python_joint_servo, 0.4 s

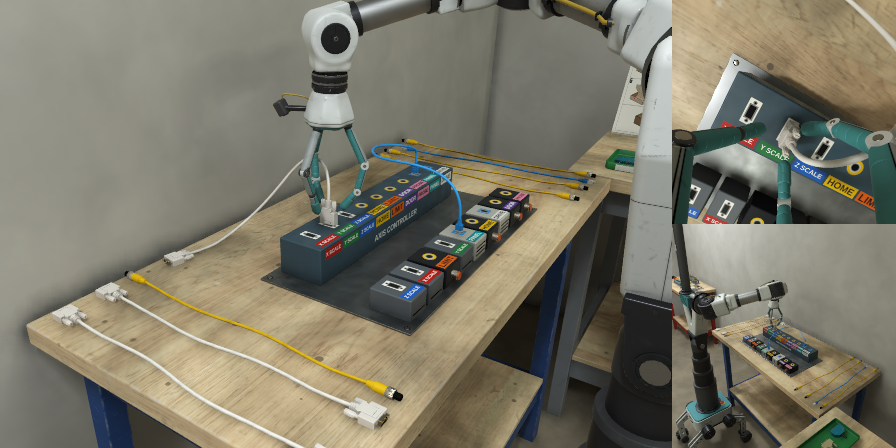R joints 110 33 -117 87 -75 74 -41, 572 -108 120, 3 0 -100, -1 -100 0, 45, tips 0 -29 200, 24 14 199, -25 15 199. Torso joints 370. Base. Camera -15 709 532, 52 -75 -41, -82 -57 0
arm.servo_j([1.911, 0.569, -2.036, 1.511, -1.309, 1.286, -0.711])
arm.gripper.move(0.045)
arm.move_thumb(0.000, -0.029, 0.200)
arm.move_index(0.024, 0.014, 0.199)
arm.move_middle(-0.025, 0.015, 0.199)
torso.move(0.370)
base.move(0.000, 0.000, 0.000)

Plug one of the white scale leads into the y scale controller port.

arm.servo_j([1.932, 0.558, -2.045, 1.482, -1.260, 1.316, -0.751])
arm.gripper.move(0.044)
arm.move_index(0.024, 0.013, 0.199)
arm.move_middle(-0.025, 0.015, 0.200)
